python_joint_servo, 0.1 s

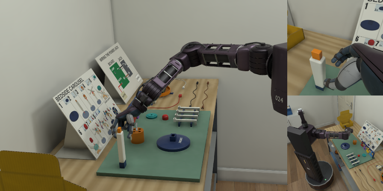R joints 86 76 -107 97 45 -29 104, 554 -375 129, 38 43 -82, 75 -66 0, 38, tips 13 14 104, 20 65 105, 5 65 106, -8 34 55, -18 33 50. Torso joints 628. Base. Camera 1028 799 730, -41 -85 -34, -88 46 -7
arm.servo_j([1.506, 1.327, -1.875, 1.686, 0.787, -0.511, 1.811])
arm.gripper.move(0.038)
arm.move_thumb(0.013, 0.014, 0.104)
arm.move_index(0.020, 0.065, 0.105)
arm.move_middle(0.005, 0.065, 0.106)
arm.move_ring(-0.008, 0.034, 0.055)
arm.move_little(-0.018, 0.033, 0.050)
torso.move(0.628)
base.move(0.000, 0.000, 0.000)

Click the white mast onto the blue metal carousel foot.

arm.servo_j([1.436, 1.278, -1.859, 1.654, 0.696, -0.486, 1.902])
arm.move_middle(0.005, 0.064, 0.105)
arm.move_ring(-0.008, 0.034, 0.056)
arm.move_little(-0.018, 0.033, 0.049)
